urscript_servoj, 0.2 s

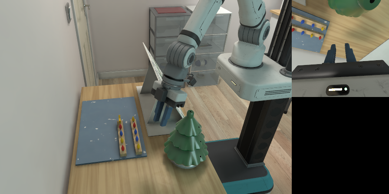R joints -37 39 95 -4 26 11, 583 382 1002, 29 18 -94, -48 88 2, 24. Torso joints 586. Base. Camera 732 964 1494, -14 -82 -56, -99 17 0
servoj([-0.6409, 0.6788, 1.6625, -0.0654, 0.4552, 0.1938])
rq_move(200)
set_torso([0.586])
set_base([0.000, 0.000, 0.0000])

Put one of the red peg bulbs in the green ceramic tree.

servoj([-0.6223, 0.7648, 1.5736, -0.1808, 0.4749, 0.4242])
set_base([0.000, 0.000, -0.0002])
